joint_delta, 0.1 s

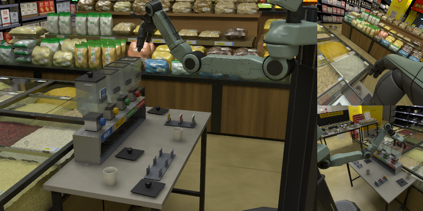R joints 49 80 63 -24 -108 46, 546 -623 1144, 25 -7 -97, -25 -97 0, 86, tips 20 5 149, 30 108 150, 8 112 150, -13 48 80. Torso joints 424. Base. Camera 1031 1436 1512, -26 -91 -32, -96 28 -1

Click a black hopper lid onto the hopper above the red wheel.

R540467539561507404481t500511500i500490500m500489500r500500499 B500500500
